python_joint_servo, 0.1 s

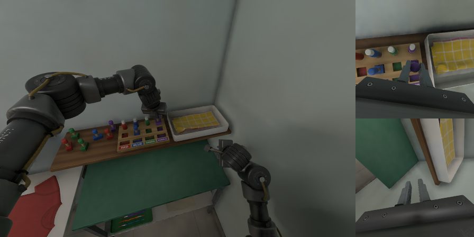R joints 11 2 -4 124 -40 -94 137, 534 -206 1084, 67 -4 -74, 74 -3 67, 18. L joints 94 13 -98 75 -70 -16 145, 692 109 1170, 44 -2 -90, -9 -100 -2, 22. Torso joints 940. Base. Head 0 41. Camera 134 -1 1644, 75 0 -66, 0 -100 0
right.servo_j([0.185, 0.034, -0.070, 2.167, -0.705, -1.639, 2.387])
right.gripper.move(0.018)
left.servo_j([1.648, 0.225, -1.709, 1.301, -1.230, -0.287, 2.534])
left.gripper.move(0.022)
torso.move(0.940)
base.move(0.000, 0.000, 0.000)
head.move(0.001, 0.722)

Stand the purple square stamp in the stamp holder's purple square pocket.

left.servo_j([1.606, 0.214, -1.720, 1.280, -1.193, -0.316, 2.516])
left.gripper.move(0.016)
